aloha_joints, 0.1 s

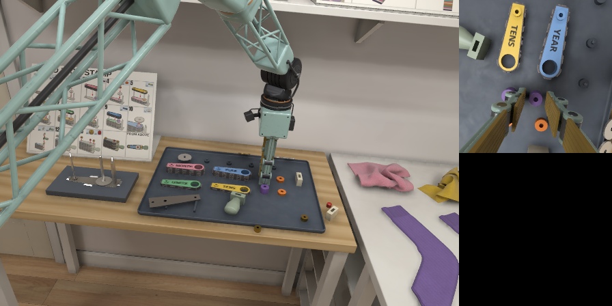R joints 33 49 80 0 51 57, 794 -500 38, 0 0 -100, 100 0 0, 40. Torso joints 23. Base. Camera -104 -395 644, 86 1 -52, 6 -100 8
[0.579, 0.861, 1.397, -0.002, 0.887, 0.994, 0.22, 0.023, 0.000, 0.000, 0.000]

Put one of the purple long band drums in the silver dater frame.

[0.579, 0.863, 1.401, -0.002, 0.877, 0.994, 0.22, 0.023, 0.000, 0.000, 0.000]
